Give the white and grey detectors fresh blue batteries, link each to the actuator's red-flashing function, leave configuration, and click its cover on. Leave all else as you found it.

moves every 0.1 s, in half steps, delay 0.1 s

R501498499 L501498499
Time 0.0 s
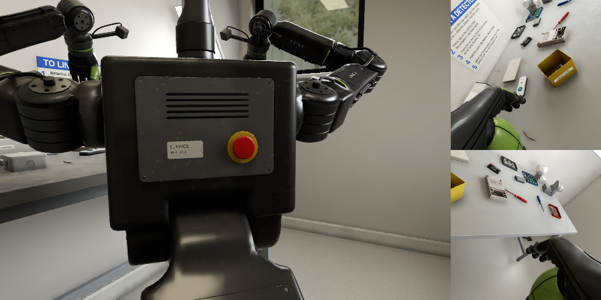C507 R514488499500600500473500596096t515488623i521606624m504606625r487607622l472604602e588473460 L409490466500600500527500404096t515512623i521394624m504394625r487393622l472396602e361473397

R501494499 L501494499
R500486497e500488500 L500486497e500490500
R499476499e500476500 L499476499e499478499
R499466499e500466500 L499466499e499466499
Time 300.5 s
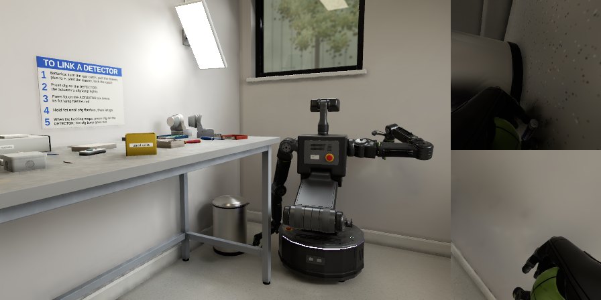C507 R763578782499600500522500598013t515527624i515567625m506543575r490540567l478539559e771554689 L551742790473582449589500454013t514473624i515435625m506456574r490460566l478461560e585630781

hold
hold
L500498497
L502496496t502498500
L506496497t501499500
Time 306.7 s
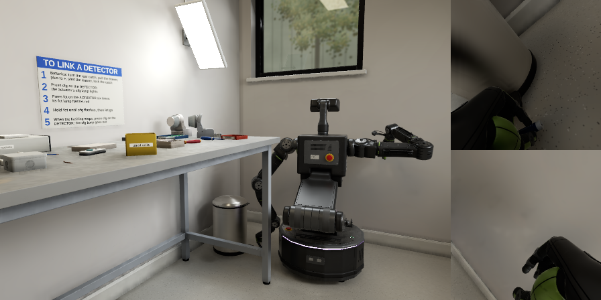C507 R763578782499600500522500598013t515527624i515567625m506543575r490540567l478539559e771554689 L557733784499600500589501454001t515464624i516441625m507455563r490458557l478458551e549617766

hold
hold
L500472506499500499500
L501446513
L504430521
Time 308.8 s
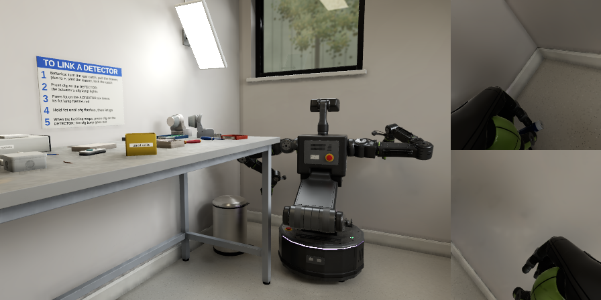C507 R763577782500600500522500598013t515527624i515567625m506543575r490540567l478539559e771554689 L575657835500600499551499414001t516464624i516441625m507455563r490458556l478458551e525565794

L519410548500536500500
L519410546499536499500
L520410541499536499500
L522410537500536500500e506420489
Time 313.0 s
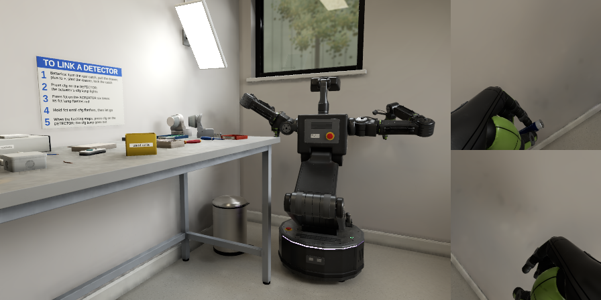C507 R763542782499600500522500598013t515527624i515567625m506543575r490540567l478539559e771519689 L595542861501600500447500415001t516464624i516441625m507455563r490458556l478458551e533476784

R501462501e499460499 L499462501e500462500
R500462503e500462500 L500462500e500462500
R499462501e500462500 L501462501e500462500
R500460500e500462500 L501460501e500462500
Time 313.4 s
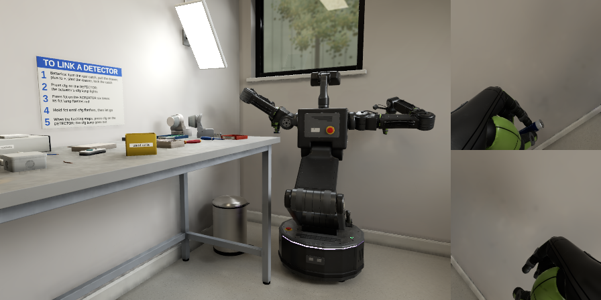C507 R763533782499600500522500598013t515527624i515567625m506543575r490540567l478539559e771510689 L595533861501600500447500415001t516464624i516441625m507455563r490458556l478458551e533468784

R501460501e500462500 L499460501e500462500
R501460501e500462500 L499460501e500460500
R499462501e500460500 L501462501e500460503
R499458501e500458500 L501458501e500460503
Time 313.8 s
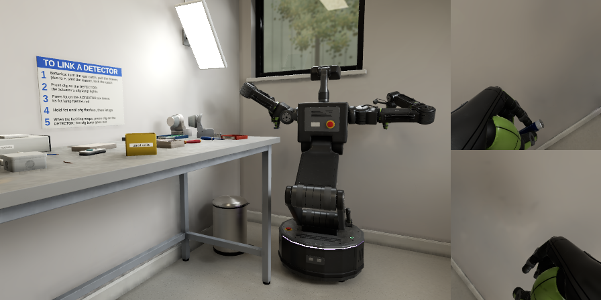C507 R763526782499600500522500598013t515527624i515567625m506543575r490540567l478539559e771504689 L595525861501600500447500415001t516464624i516441625m507455563r490458556l478458551e533461784

R501458501e500458500 L500458500e500458500
R501458501e500458500 L500458500e500458500
R500456500e500458500 L501456501e500458500
R500458500e500458500 L500458503e501458501
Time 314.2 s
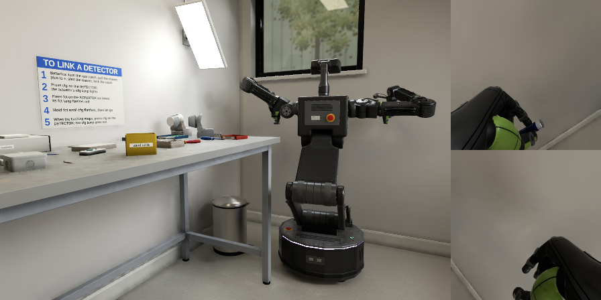C507 R763516782499600500522500598013t515527624i515567625m506543575r490540567l478539559e771495689 L595516861501600500447500415001t516464624i516441625m507455563r490458556l478458551e533452784

R500458500e500458500 L499458501e500458500
R500456503e500458500 L500458500e500458500
R500456503e500458500 L500458500e500458500
R500458500e500458500 L500458500e500458500
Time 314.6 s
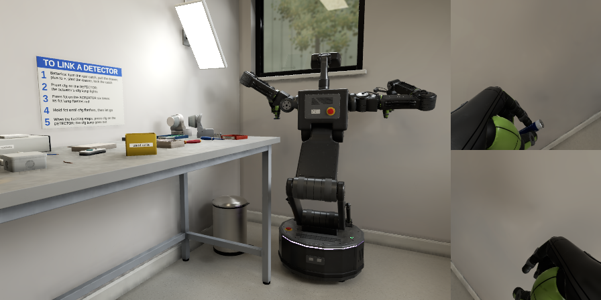C507 R763506783499600500522500598013t515527624i515567625m506543575r490540567l478539559e771483689 L595506861501600500447500415001t516464624i516441625m507455563r490458556l478458551e533440784

R500456500e500458500 L500456500e500458500
R500456500e500456500 L501454501e500458500
R500460500e500458500 L501458501e501458501
R500460500e500460500 L499460501e501458501
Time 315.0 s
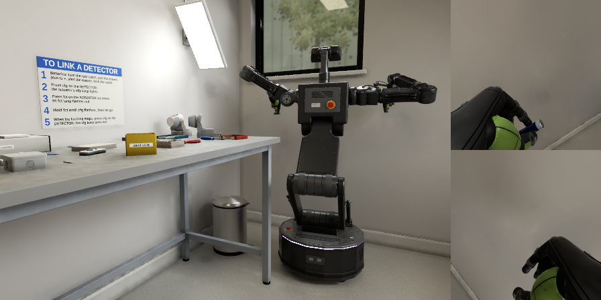C507 R763498782499600500522500598013t515527624i515567625m506543575r490540567l478539559e771476689 L595497861501600500447500415001t516464624i516441625m507455563r490458556l478458551e533433784

R501458501e500458500 L499458501e500458500
R501456501e500458500 L500456500e500458500
R499456501e500458500 L500456500e500458500
R499458501e500458500 L500458500e500458500
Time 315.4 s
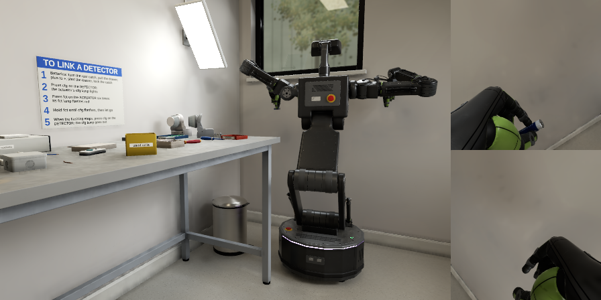C507 R763487783499600500522500598013t515527624i515567625m506543575r490540567l478539559e771464689 L595487861501600500447500415001t516464624i516441625m507455563r490458556l478458551e533421784

R500462500e499460499 L500464500e501460501
R500466500e499462496 L500468500e500462503
R500474500e499468496 L500474500e500466503
R500480500e499478499 L500482500e501476501
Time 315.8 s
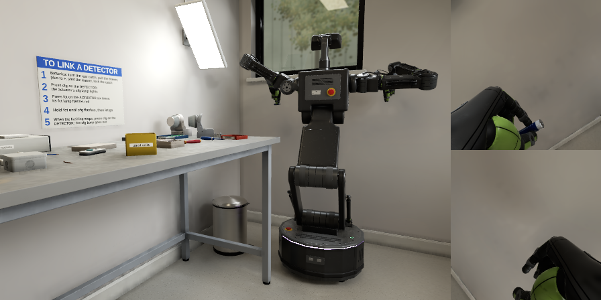C507 R763480783499600500522500598013t515527624i515567625m506543575r490540567l478539559e771456689 L595479861501600500447500415001t516464624i516441625m507455563r490458556l478458551e533413785

R499488499e500488500 L499488499e500488500
R499494499
hold
hold
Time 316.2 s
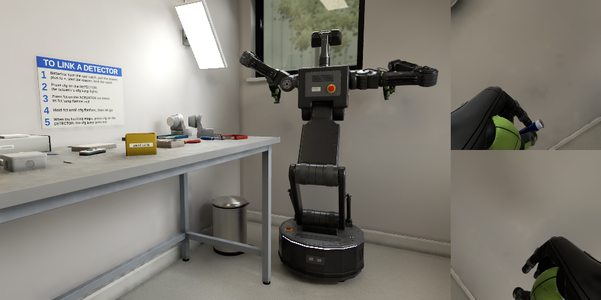C507 R763478783499600500522500598013t515527624i515567625m506543575r490540567l478539559e771455688 L595478861501600499447500415001t516464624i516441625m507455563r490458556l478458551e533411785

hold
R500496500 L500496500
R500488500e500492500 L500488500e501492501
R500478500e500480500 L500478500e501480501
R500474500e500474500 L499474501e501474501
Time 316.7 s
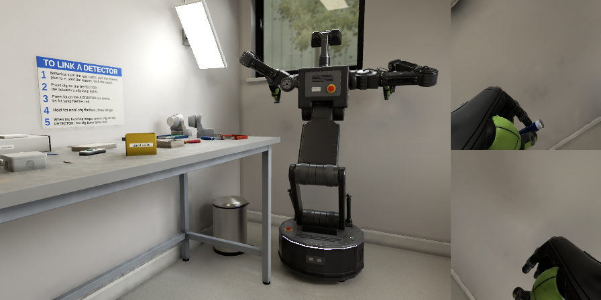C507 R763476782499600500522500598013t515527624i515567625m506543575r490540567l478539559e771453689 L595476861501600499447500415001t516464624i516441625m507455563r490458556l478458551e533410785

R500482500e500482500 L499482501e501482501
L500494500
hold
hold
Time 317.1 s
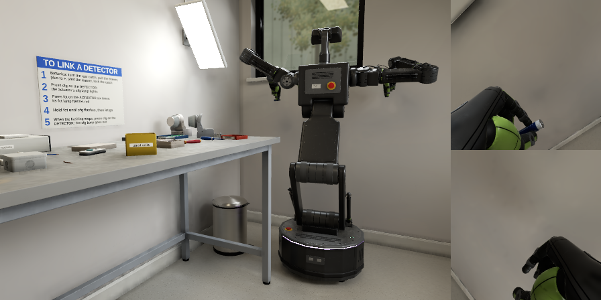C507 R763473783499600500522500598013t515527624i515567625m506543575r490540567l478539559e771450688 L595473861501600499447500415001t516464624i516441625m507455563r490458556l478458551e533407785

hold
hold
B496498502
B488496504
R499498496 B479493507
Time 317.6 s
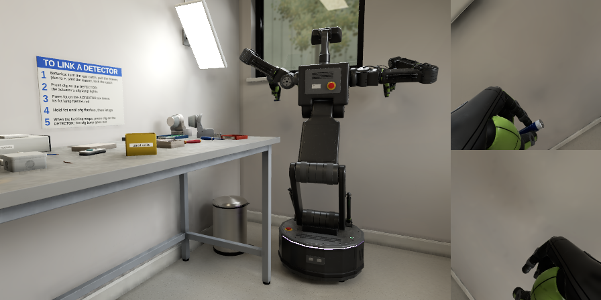C507 R763474783499600499521501598013t515527624i515567625m506543575r490540567l478539559e771450687 L595474860501600499448500415001t516464624i516441625m507455563r490458556l478458551e533407782

B471489510
B463486514
B456484516
B451482518
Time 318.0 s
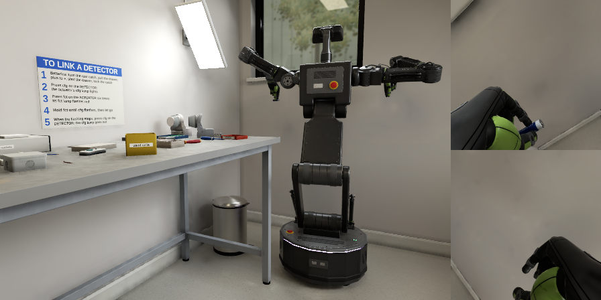C507 R761473773500600500518500598013t515527624i515567625m506543575r490540567l478539559e772451679 L590474846501600499450500413001t516464624i516441625m507455563r490458556l478458551e531407767

B446480519
B443478521
B440477522
B438477523
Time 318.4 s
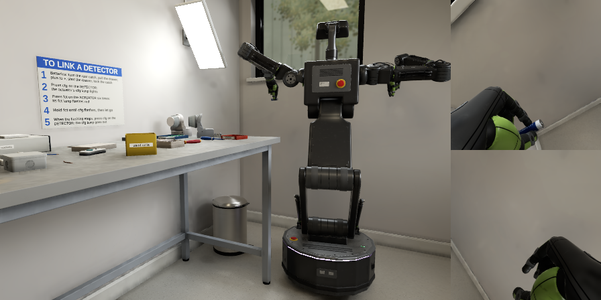C507 R758473755500600500513500599013t515527624i515567625m506543575r490540567l478539559e774450662 L583474818501600499455500411001t516464624i516441625m507455563r490458556l478458551e529407736

B438477523
B438477523
B440477521
B443478520
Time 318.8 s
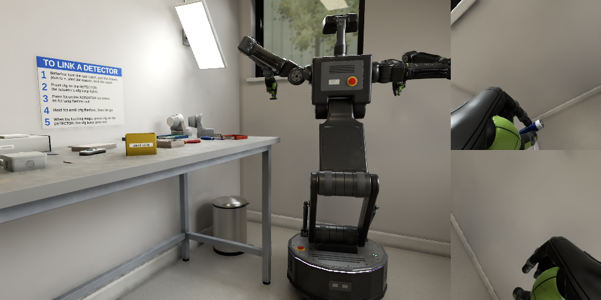C507 R755473730500600500505500600013t515527624i515567625m506543575r490540567l478539559e780450637 L576473779501600500463500407001t516464624i516441625m507455563r490458556l478458551e529407689

B447480519
B453483518
B459485516
B465487513
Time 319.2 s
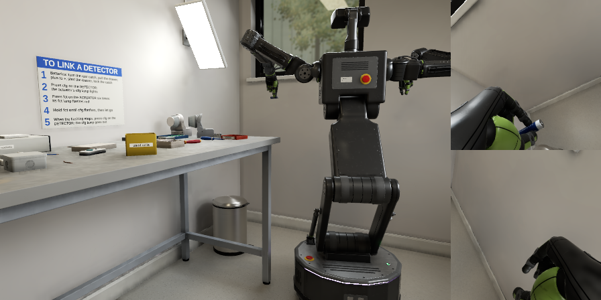C507 R755473712499600500499500600013t515527624i515567625m506543575r490540567l478539559e784450622 L574473750501600500468500405001t516464624i516441625m507455563r490458556l478458551e531407660

B472490510
B481493507
B489496504
B496500502
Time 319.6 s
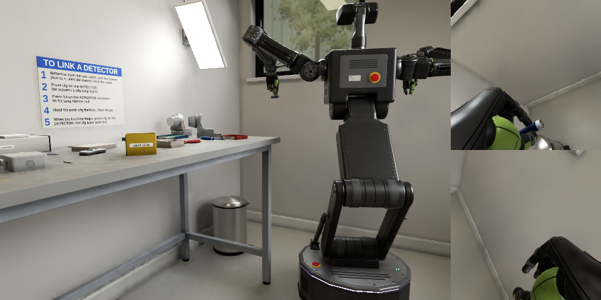C507 R755473704499600500496500600013t515527624i515567625m506543575r490540567l478539559e786450616 L573473737501600500470500404001t516464624i516441625m507455563r490458556l478458551e532407649

B499506503
B497513508
B493522513
B491530518
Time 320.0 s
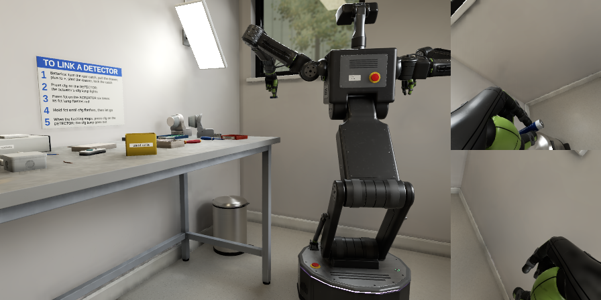C507 R751474706499600499494501600013t515527624i515567625m506543575r490540567l478539559e781450617 L568473736500600499472499404001t516464624i516441625m507455563r490458556l478458551e526407644

B489536523
B487542527
B485548529
B483552532
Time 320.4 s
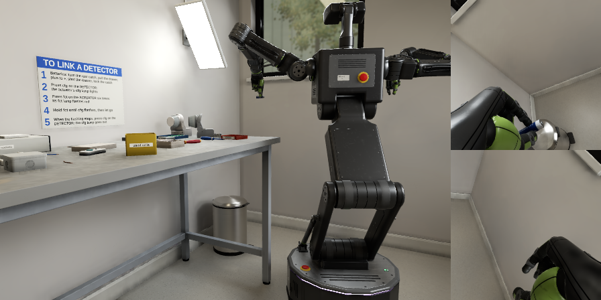C507 R726473709499600500487500599013t515527624i515567625m506543575r490540567l478539559e763450624 L541473725501600500479500402001t516464624i516441625m507455563r490458556l478458551e506407630

B482556535
B481559538
B480562539
B480563539
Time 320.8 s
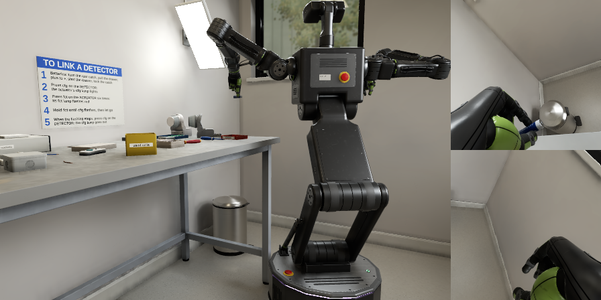C507 R690474712499600499476500597013t515527624i515567625m506543575r490540567l478539559e735450631 L505473707501600500490500400001t516464624i516441625m507455563r490458556l478458551e480407608

B480563539
B480561539
B480559538
B482557536
